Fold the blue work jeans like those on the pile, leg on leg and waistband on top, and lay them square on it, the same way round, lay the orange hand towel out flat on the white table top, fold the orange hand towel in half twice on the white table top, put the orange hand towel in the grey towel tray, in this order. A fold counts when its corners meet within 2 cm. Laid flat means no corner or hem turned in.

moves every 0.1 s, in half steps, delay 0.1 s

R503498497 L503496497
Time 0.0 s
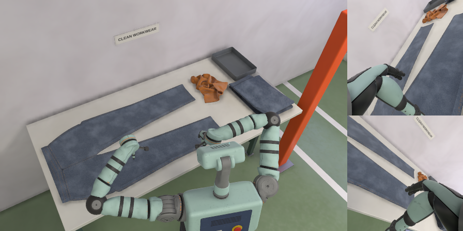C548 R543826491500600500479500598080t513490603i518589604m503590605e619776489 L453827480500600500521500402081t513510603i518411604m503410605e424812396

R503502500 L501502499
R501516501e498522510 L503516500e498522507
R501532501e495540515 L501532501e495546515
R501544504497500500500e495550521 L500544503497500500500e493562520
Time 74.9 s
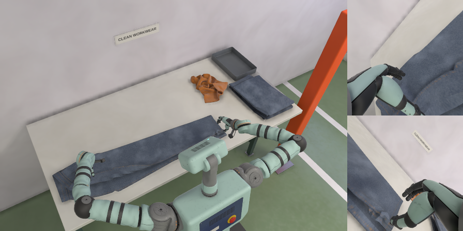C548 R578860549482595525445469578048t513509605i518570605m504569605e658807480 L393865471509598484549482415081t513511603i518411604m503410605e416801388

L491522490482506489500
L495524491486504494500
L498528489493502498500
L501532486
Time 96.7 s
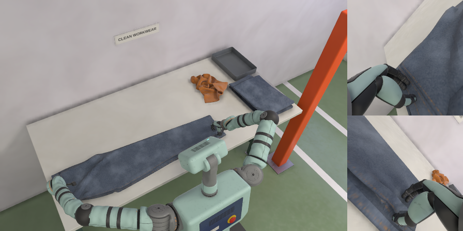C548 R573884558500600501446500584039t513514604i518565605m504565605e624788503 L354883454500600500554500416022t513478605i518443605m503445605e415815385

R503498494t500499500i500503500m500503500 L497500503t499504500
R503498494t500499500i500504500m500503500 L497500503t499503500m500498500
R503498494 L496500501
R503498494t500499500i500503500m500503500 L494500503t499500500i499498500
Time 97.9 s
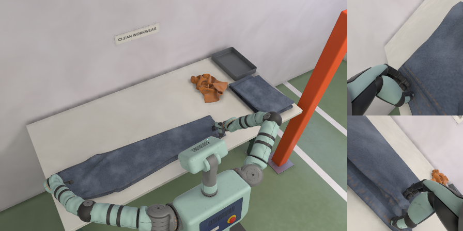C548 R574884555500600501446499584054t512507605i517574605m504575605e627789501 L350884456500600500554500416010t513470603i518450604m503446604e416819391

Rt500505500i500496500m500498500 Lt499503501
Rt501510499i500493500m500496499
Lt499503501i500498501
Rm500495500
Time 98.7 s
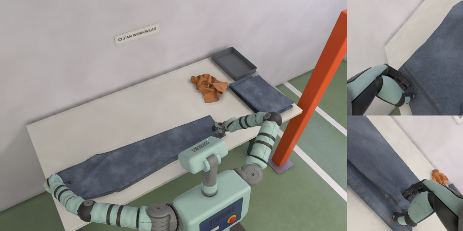C548 R574884555500600501446499584039t513517604i518567605m503570605e628789501 L350883456500600500554500416013t513473604i518449604m503446605e416819391

R501480499i500499500 L503484497
R501470499t500499501 L505474493m500501500
R501464499t500494501i500502500m500501501 L508466490
R503466497t500493501i500504500m500502501 L510460488500502500500t500501500i500499500m500499500
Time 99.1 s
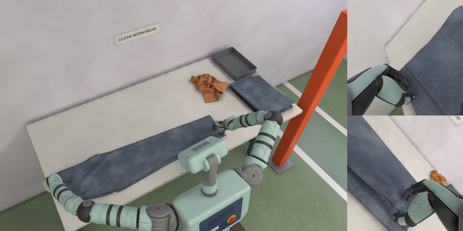C548 R574879555500600500446500584039t513515604i518567605m503568605e628786500 L350880455500600500554500416015t513475604i518448605m503447605e415817389

R503472497501500501500t500497500i500501500m500499500 L514460482499504499500t500502500i500497500m500498500e498472483
R507476499m500499500 L518462478497504497500t500505500i500494500m500494500e500468479
R511480498504500502500t500503500i500497500m500497500 L524464476497506497500t500503500i500497500m500497500
R513482496t500504500m500499500 L528468472496506498500t500505500i500495500m500495500
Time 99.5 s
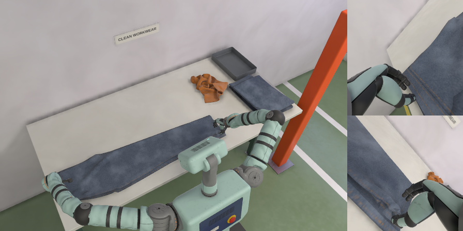C548 R575874555499600502446498584044t513511605i518568605m503568605e628781497 L354872452501600499551498414022t513478604i518444605m503443605e415810384

R514484498503500503500t501510499i500494500m500497500 L531468466497506497500t500502500i500498500m500498500
R513488496t500501500i500499500m500499500 L531474466497506497500t500504500i500496500m500497500
R513492496503500500500t500506499i500495500m500496500 L528480472
R511494498t500498500i500499500 L522486477499504499500m500498500
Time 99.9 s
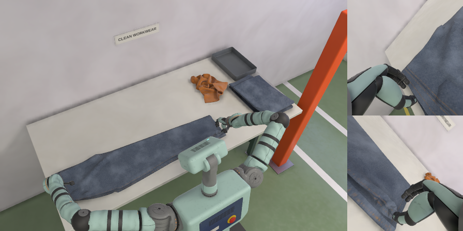C548 R578871555497600504446496584036t513517604i518564605m503566605e633782495 L360866445501600496548496412029t512481604i518440605m503440605e416804374

R509496498m500498500 L518490484
R506496497501500501500 L510494491
L504496496499500499500
L503496497
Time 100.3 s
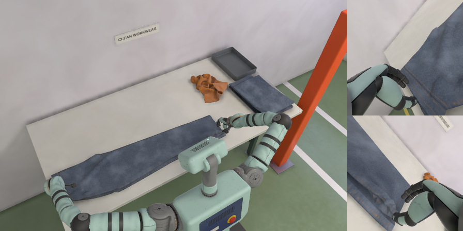C548 R579871555497600505446494584035t513516604i518563605m503563605e636783494 L363865442502600496546495412031t512483604i518439605m503439605e417801369

L501496499
hold
L505498493
L508498488
L512498481501498501500
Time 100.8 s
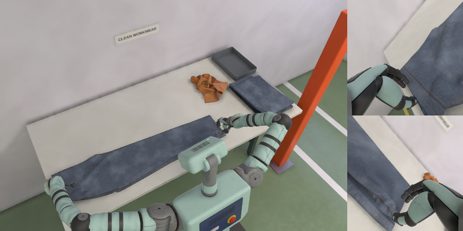C548 R579871555497600505446494584035t513516604i518563605m503563605e636783493 L363865441502600495546495412031t512483604i518439605m503439605e418801368

L514498474
L515502472503496500500
L518506470
L518506470501496501500
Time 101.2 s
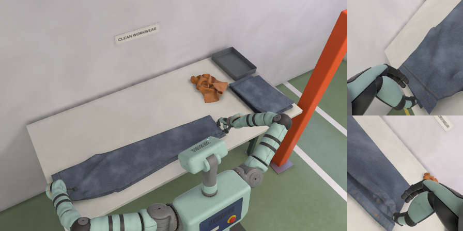C548 R579871555497600505446494584035t513516604i518563605m503563605e636783493 L366866437502600497548496412031t512483604i518439605m503439605e419799363

L517508471501496501500
L515510472503498500500
L514512474503498500500
L514512477501496499500
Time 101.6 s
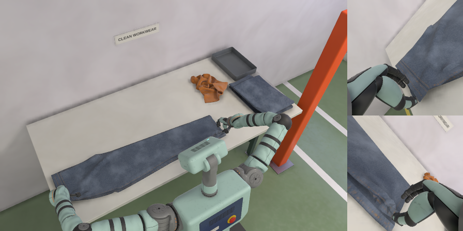C548 R579871555497600505446494584035t513516604i518563605m503563605e636783493 L369868430501600498550498414031t512483604i518439605m503439605e422798356

L514514479500496500500
L512514481501496501500
L511514482
L509518483503498500500
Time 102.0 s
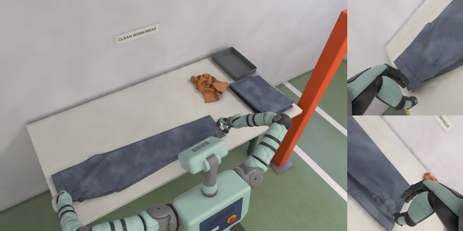C548 R579871555497600505446494584035t513516604i518563605m503563605e636783493 L372872426500600499553499415031t512483604i518439605m503439605e423797353

L509520486
L508526488
L506532489
L506530489
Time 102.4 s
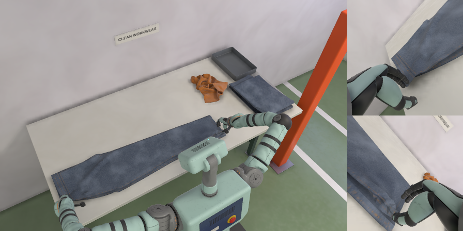C548 R579871555497600505446494584035t513516604i518563605m503563605e636783494 L373876423500600501554500416031t512483604i518439605m503439605e424797352

L505526490
L500516500
L494508508
L485502516
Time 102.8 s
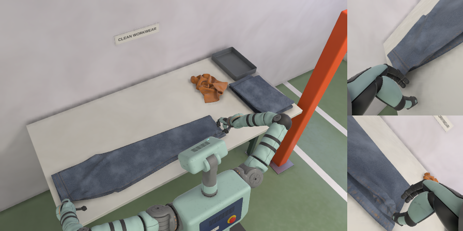C548 R579871555497600505446494584035t513516604i518563605m503563605e636783493 L374884422500600501554500416031t512483604i518439605m503439605e423799353

L482500522
L482498519
L484496515
L488496511
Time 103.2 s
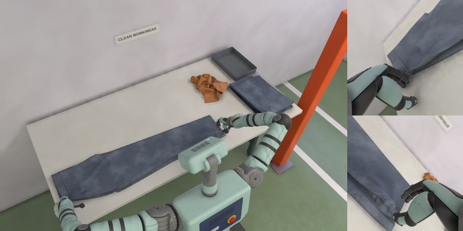C548 R579871555497600505446494584035t513516604i518563605m503563605e636783494 L370885426500600500553500415031t512483604i518439605m503439605e420802357

L493496507
L497496503
L500498500i500499501
hold
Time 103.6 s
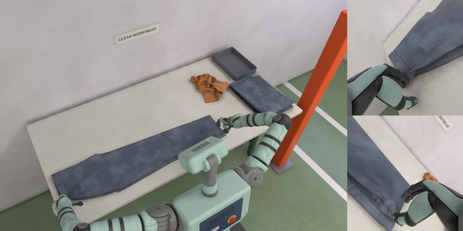C548 R579871555497600505446494584035t513516604i518563605m503563605e636783493 L368884428500600501554500416031t512483604i518439605m503439605e420803359

hold
L503490494
L506482492
L509474492
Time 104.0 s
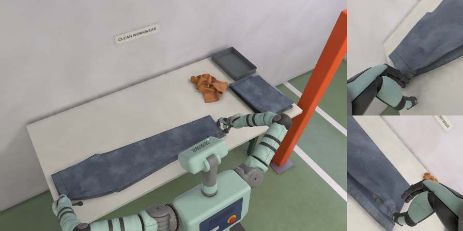C548 R579871555497600505446494584035t513516604i518563605m503563605e636783493 L368883427500600501554500416032t512483604i518438606m503439605e420802359

L507468493
L504458502
L501450510
L499450517
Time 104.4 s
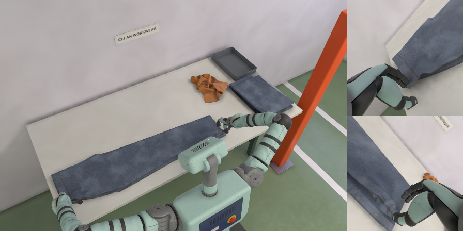C548 R579871555497600505446494584035t513516604i518563605m503563605e636783493 L369876427500600501554501416032t512483604i518438606m503439605e421799356

L497454524
L496460528497508500500e492496524
L496464531494518497500
L496470534494520497500
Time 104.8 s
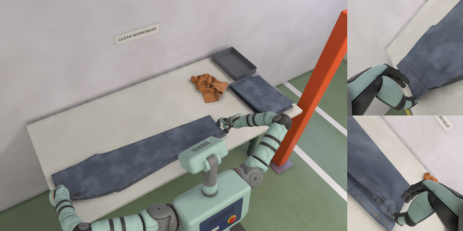C548 R579871555497600505446494584035t513516604i518563605m503563605e636783494 L368867433500600499550499413032t512483604i518438606m503439605e421798357

L496478531496516498500
L499484525497512500500
L501488518499508499500
L500492508500504500500
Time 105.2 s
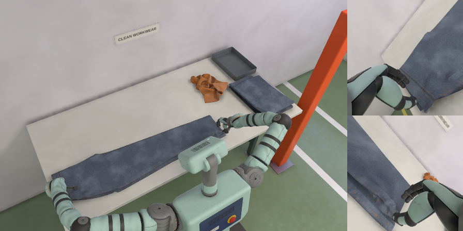C548 R579871555497600505446494584035t513516604i518563605m503563605e636783494 L367863439502600496539495408032t512483604i518438606m503439605e419799364

hold
hold
hold
R504496499500502500500
R508492500500506500500
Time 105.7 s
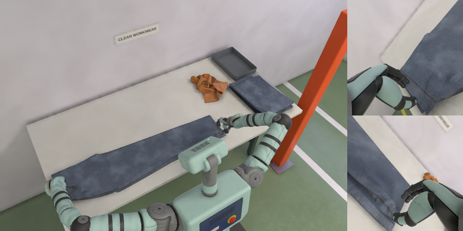C548 R579871555497600505446494584035t513516604i518563605m503563605e636783494 L367862440502600496538495408032t512483604i518438606m503439605e419799365

R515488502501510501500
R521486500500512503500
R523486498500516506500
R521488497498520507500
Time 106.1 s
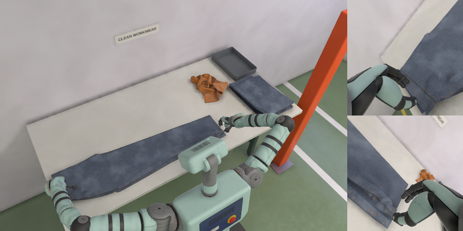C548 R582869555496600505453494588035t513516604i518563605m503563605e639785492 L367863440502600496538495408032t512483604i518438606m503439605e419799365

R515492492497522508500e532534487
R502498485494520508500e533546492
R484504477490516509500e530562500
R463508469487512512500e521572508
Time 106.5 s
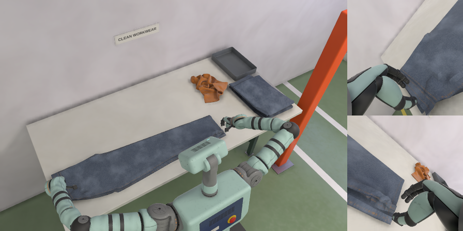C548 R583869553490599502468495595035t513516604i518563605m503563605e647793489 L367863440502600496538495408032t512483604i518438606m503439605e419799365

R439510463485506513500e509582519
R417510456485498511500e490586533
R396504448485490508500e472584544 Le499506501
R384492441488484505500e452574554
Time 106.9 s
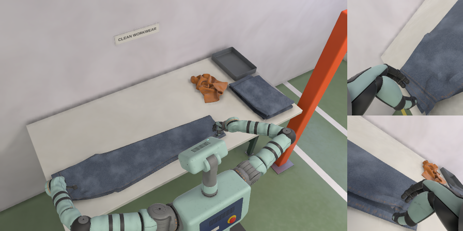C548 R567872544482598491471503596035t513516604i518563605m503563605e649809493 L367863440502600496538495408032t512483604i518438606m503439605e419800365

R379480432491476502500e439558558
R382472426497472500500e425544560
R390464427503470494500e414528560
R402460427507468493500e411514554
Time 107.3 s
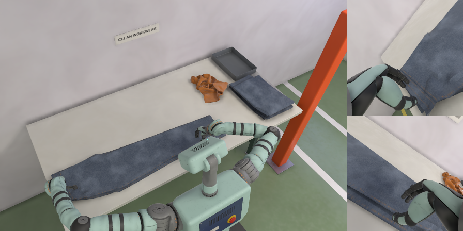C548 R541868529484597484454507588035t513516604i518563605m503563605e636822505 L367863440502600495538495408032t512483604i518438606m503439605e419800365

R416458428512468492500e410500547
R431460433515470489500e415490540
R446462444516474491500e424484529
R461468454515478492500e441482521
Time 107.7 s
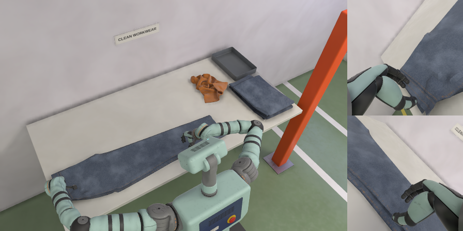C548 R523860514495599491435504576035t513516604i518563605m503563605e616823516 L367863440502600496538495408032t512483604i518438606m503439605e419800365

R475474463512482495500e453484513
R484482474509488498500e467488508
R494488487506494497500
R499494496
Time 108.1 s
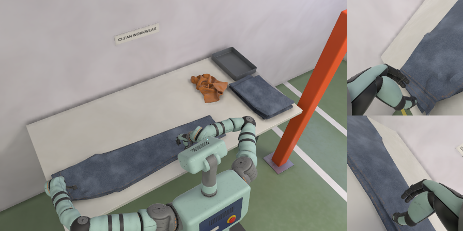C548 R517855507500600500426500568035t513516604i518563605m503563605e605819519 L367863440502600496538495408032t512483604i518438606m503439605e419800365

hold
hold
hold
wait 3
R504498499 L515492505500504500500
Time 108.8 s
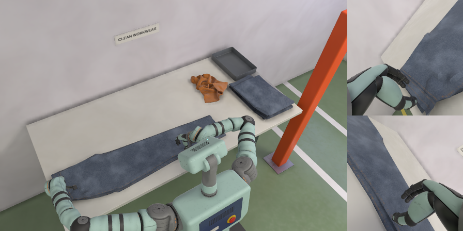C548 R517855507501600500426500567035t513516604i518563605m503563605e604818520 L367863440502600496538495408032t512483604i518438606m503439605e419800365

L529488514500508500500i500501499
R503498500 L546486523500512500500e501490504
L561484531501516501500t500499500m500501500e501488504
L573482539503518500500
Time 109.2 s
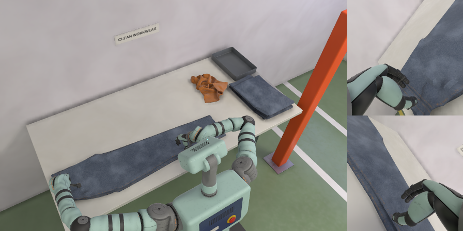C548 R517855507501600500426500567035t513516604i518563605m503563605e604818520 L374861444501600496531495405031t512483604i518439605m503439605e419798364

L582482542501522499500i500499500
L586480544503524500500t501496500i500502500m500501500
L586482544503522500500t500499500i500501500
L587484545501522499500t500497500m500502500
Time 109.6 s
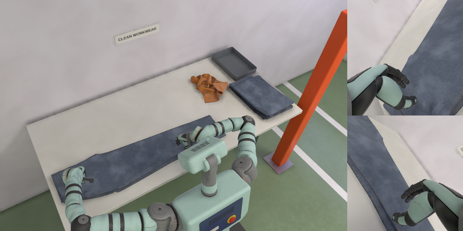C548 R517855507501600500426501567035t513516604i518563605m503563605e604818520 L392857454500600497515497401028t513480604i518440605m503440605e419797365

L587488545503524497500t500501500m500501500
L584490545504524499500
L587490545503524500500t500501500i500501500e494500538
L586492544503522500500e495496545
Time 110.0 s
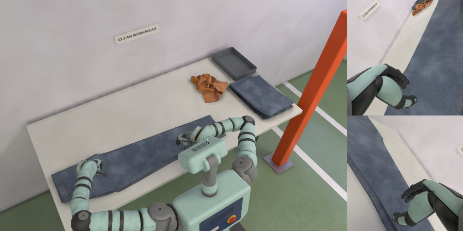C548 R517855507501600500426500567035t513516604i518563605m503563605e604818520 L411856464500600499498499400027t513481604i518440605m503441605e418797369

L584494545501522499500t500499500
L586496547501522499500t500496500m500501500
L587498545501522499500t500499500
L586498544500522500500t500497500i500501500m500502500
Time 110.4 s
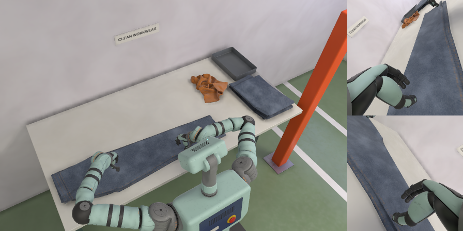C548 R517855507501600500426500567035t513516604i518563605m503563605e604818520 L429855475500600500480500402025t513479604i518441605m504441605e417797379

L584500545500522500500t500501500m500501500
L584500545501522499500
L584502545501520499500t500501500
L586504544500520500500e516504577
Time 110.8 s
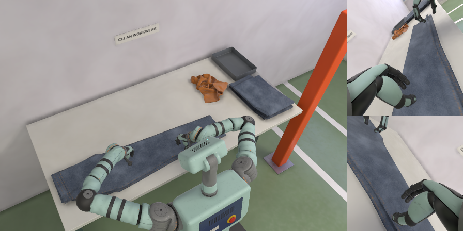C548 R517855507501600500426500567035t513516604i518563605m503563605e604818520 L448856486500600500464500407024t513479604i518442605m504443605e417799393

L586504544500522500500i500501500
L584504545501522499500t500497499m500501499
L583508544501520499500t500499500m500501500
L573508539503518500500t500497500m500501500
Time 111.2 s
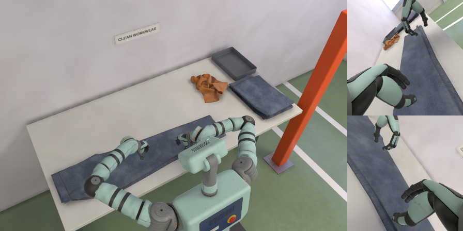C548 R517855507501600500426500567035t513516604i518563605m503563605e604818520 L467858496500600499449500414022t513478604i518443605m504443605e422800410

L562506533503516500500t500494499i500503500m500502500
L547504522500512500500t500501500i500500501m500499500
L532504514500508500500m500499500
L517500506i500499500
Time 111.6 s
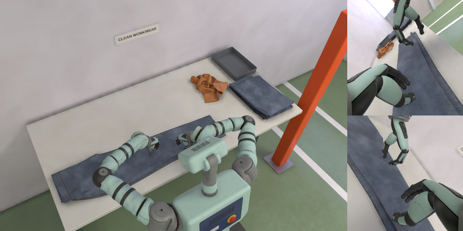C548 R517855507500600500426500567035t513516604i518563605m503563605e604818520 L479860503500600499440499420019t513475604i518444605m504444605e427803423

hold
hold
hold
hold
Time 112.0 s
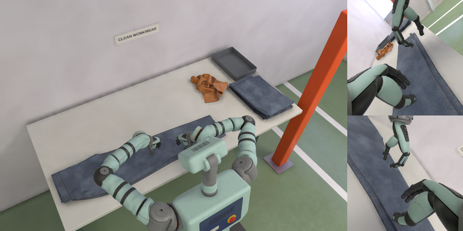C548 R517855507500600500426500567035t513516604i518563605m503563605e604818520 L481860504500600500439500420022t513478604i518443605m504443605e428804425

hold
B500495500
B502485500
B503474500
L511498506 B504465500
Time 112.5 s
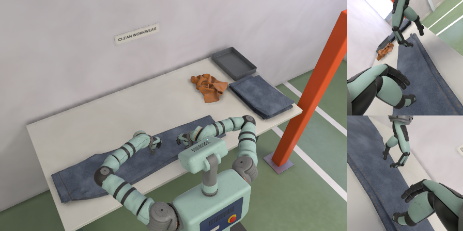C548 R519855508501600500426500567035t513516604i518563605m503563605e606818521 L482860505501600500439500420022t513478604i518443605m504443605e431804426

B505457500
B505449501
B506443501
B507439500
